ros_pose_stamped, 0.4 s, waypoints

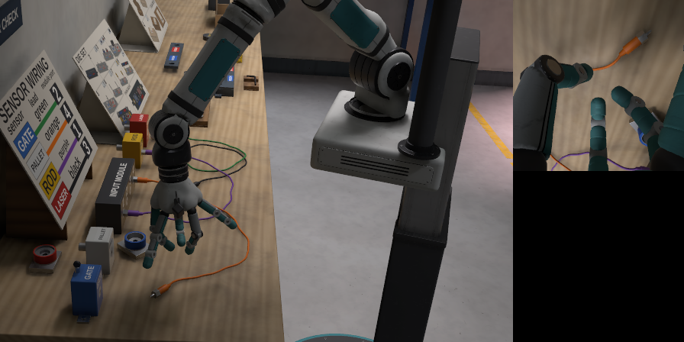R 377 430 100, -16 8 -98, 87 -47 -18, 30, tips 0 -23 146, 113 -37 129, 13 19 146, -14 19 147, -113 -37 129. Base. Camera -67 1551 902, 23 -86 -46, -96 -29 7
pose: {position: {x: 0.3765, y: 0.4305, z: 0.0996}, orientation: {x: -0.855, y: -0.510, z: 0.048, w: 0.078}}
gripper: {position: 0.0301}
thumb: {thumb_x: 0.0000, thumb_y: -0.0230, thumb_z: 0.1464}
index: {index_x: 0.1129, index_y: -0.0365, index_z: 0.1289}
middle: {middle_x: 0.0133, middle_y: 0.0189, middle_z: 0.1463}
ring: {ring_x: -0.0139, ring_y: 0.0185, ring_z: 0.1468}
little: {little_x: -0.1128, little_y: -0.0368, little_z: 0.1291}
base: {forward: 0.0000, left: 0.0000, turn_left: 0.000}

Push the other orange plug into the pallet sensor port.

pose: {position: {x: 0.3909, y: 0.4452, z: 0.0896}, orientation: {x: -0.824, y: -0.557, z: 0.061, w: 0.086}}
gripper: {position: 0.0305}
thumb: {thumb_x: 0.0000, thumb_y: -0.0233, thumb_z: 0.1471}
index: {index_x: 0.1132, index_y: -0.0366, index_z: 0.1286}
middle: {middle_x: 0.0133, middle_y: 0.0195, middle_z: 0.1467}
ring: {ring_x: -0.0140, ring_y: 0.0186, ring_z: 0.1468}
little: {little_x: -0.1133, little_y: -0.0364, little_z: 0.1286}
base: {forward: -0.0001, left: 0.0001, turn_left: 0.000}
